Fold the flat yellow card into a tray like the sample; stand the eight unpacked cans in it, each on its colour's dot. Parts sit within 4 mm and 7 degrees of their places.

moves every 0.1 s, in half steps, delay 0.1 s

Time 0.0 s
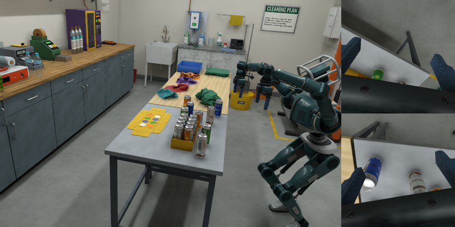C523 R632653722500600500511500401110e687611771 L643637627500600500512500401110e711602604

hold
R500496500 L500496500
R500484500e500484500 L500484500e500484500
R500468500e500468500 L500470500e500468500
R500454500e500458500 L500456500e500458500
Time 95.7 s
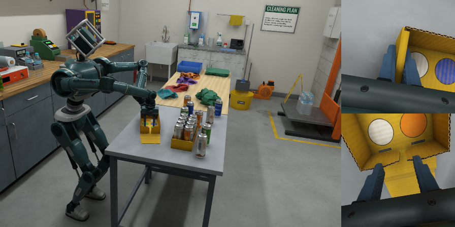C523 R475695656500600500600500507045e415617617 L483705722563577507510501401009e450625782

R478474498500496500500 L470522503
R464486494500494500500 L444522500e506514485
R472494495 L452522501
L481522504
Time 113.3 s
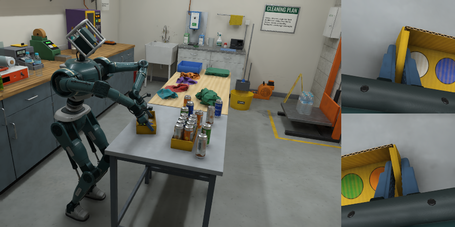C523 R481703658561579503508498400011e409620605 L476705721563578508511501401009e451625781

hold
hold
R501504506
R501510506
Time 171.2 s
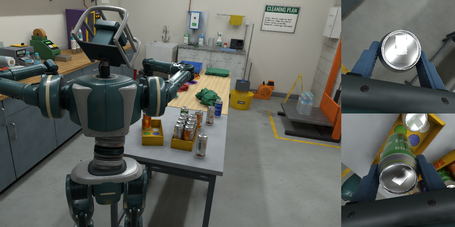C523 R468646656500600500563500578057e524588604 L333635629479581555594500535057e304597536

R509578507
R509574507
R506566504e497522503
R500560500
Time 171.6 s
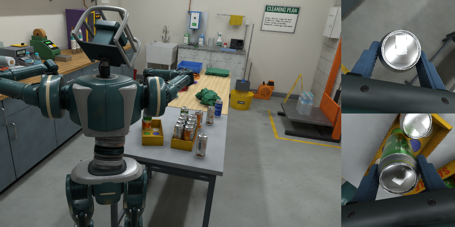C523 R470663657500600500563501578057e524595605 L333635629479581555594500535057e304597536

R497560499
R499562498
R502562499
R502546499
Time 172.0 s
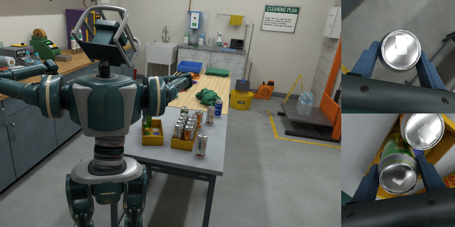C523 R470676657500600500563501578057e522600606 L333635629479581555594500535057e304597536

R499528498502500499511
R497514499
R499508498
hold
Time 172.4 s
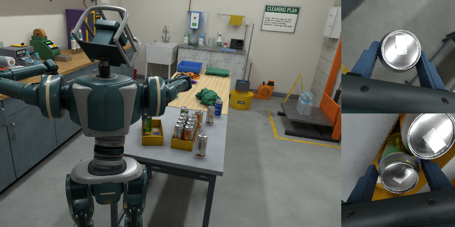C523 R469682657500600501563500578068e521604606 L333635629479581555594500535057e304597536

hold
hold
hold
hold
R500456500 L546498504500504500500
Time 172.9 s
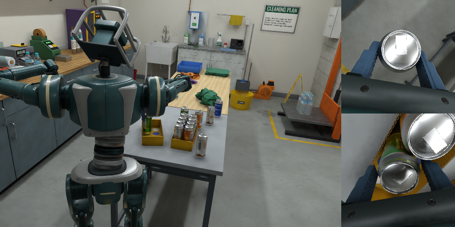C523 R470683657500600500563500578068e521604606 L333635629479581555594500535057e304597536

R504416499500500500512 L593500507500510500500
R517400489 L621500508500522500500
R536420471498498501500 L619502508500530500500
R556452455498488501500e564472461 L619502508502534499500e528492551
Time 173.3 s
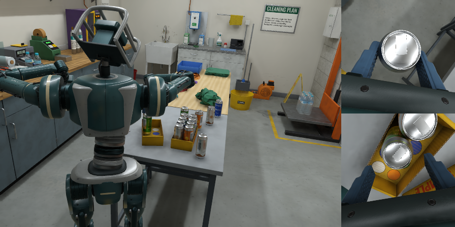C523 R472667656500600501563500578080e525598605 L352636631485581557597500525057e307597545

R574482442500478500500 L618500506502536499500
R586500433500470500500 L619498508500536500500
R586502433498468501500 L619500508500536500500
R584502434497468499500 L616502507502536499500
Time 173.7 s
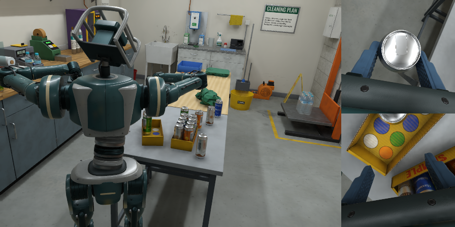C523 R488663643499600501548500587080e541595594 L376636633500581558600500500057e314596556

R584502434499470498500 L616502507502536499500
R584502434500470500500 L616500507500536500500e553496555
R584502434498470501500 L615500505500536500500e556494551
R584502434497468499500 L615502505502536499500e559498548
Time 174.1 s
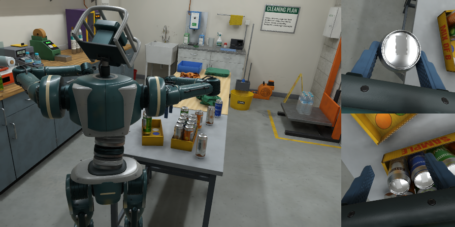C523 R506663630499600501528500596080e555598577 L401637635515581556596500473057e324597569

R586502433499468498500 L615506505502536499500
R585500436499468498500 L615506503500536500500
R584500434500470500500 L615506503500534500500
R584502434498470501500 L613508504501530497500
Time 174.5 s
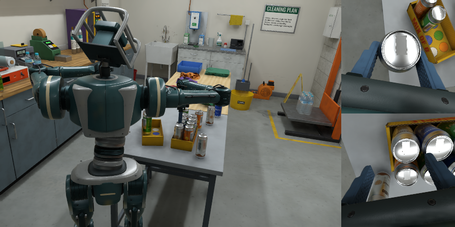C523 R524664616500600500505500600080e565602555 L426639636529581550586500449057e338597579

R584504434497468499500 L606508502501526497500
R583506436499468498500 L565504501502516499500
R584510434499468498500e495520401 L524498502
R580522435499468498500e488524413
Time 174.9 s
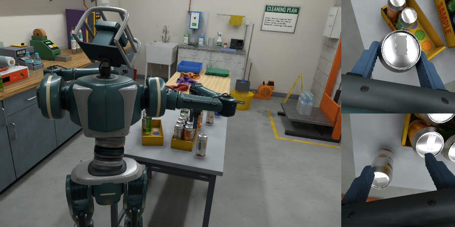C523 R542665603500600500482500598080e567606533 L444641637537581545577500436057e353600586

R570532443500470500500
R546526463498482501500
R518510487
R502500499499498498500
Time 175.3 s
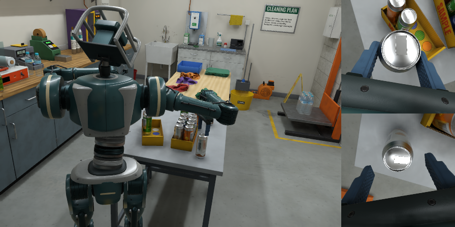C523 R554670593500600500466500594080e565609518 L443641637537581546577500436057e353599586

hold
R498500501
R498504501 L506498500
R500524500 L543500505
